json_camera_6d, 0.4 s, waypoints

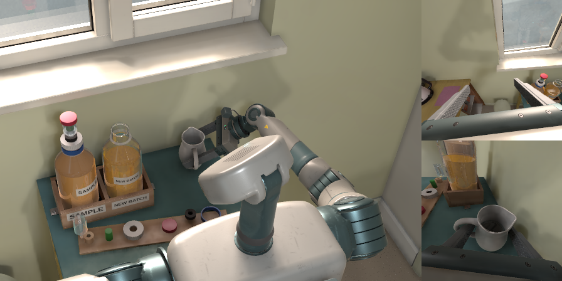R -69 33 2121, -83 39 41, 1 -72 70, 94. L -556 -17 1337, -45 -10 89, 86 -29 41, 128. Base. Camera 1598, 5 -69 -72
{"right": {"position": [-0.069, 0.033, 2.121], "rotation": [-0.564, -0.580, -0.588, 0.012, -0.718, 0.696], "gripper": 0.094}, "left": {"position": [-0.556, -0.017, 1.337], "rotation": [-0.218, -0.952, -0.215, 0.864, -0.291, 0.410], "gripper": 0.128}, "base": [0.000, 0.000, 0.000]}

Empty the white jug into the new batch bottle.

{"right": {"position": [-0.069, 0.034, 2.121], "rotation": [-0.564, -0.579, -0.588, 0.013, -0.719, 0.695], "gripper": 0.070}, "left": {"position": [-0.556, -0.017, 1.337], "rotation": [-0.217, -0.952, -0.214, 0.864, -0.290, 0.411], "gripper": 0.128}, "base": [0.000, 0.000, 0.000]}
